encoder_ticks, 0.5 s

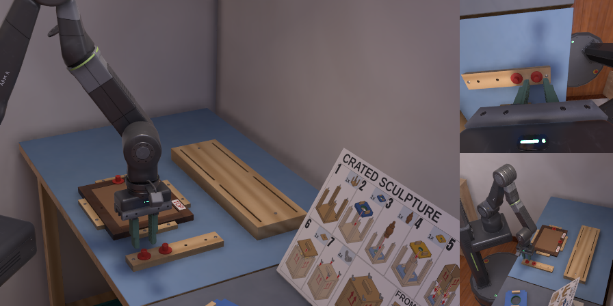R joints 60 40 107 0 33 71, 204 -372 59, 0 1 -100, -76 66 0, 28. Torso joints 472. Base. Camera -983 -976 905, 85 30 -43, 34 -94 3
2726,2506,3263,2052,2425,2857,28,472,0,0,2048

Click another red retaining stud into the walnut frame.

2726,2540,3265,2053,2386,2856,28,472,0,0,2048
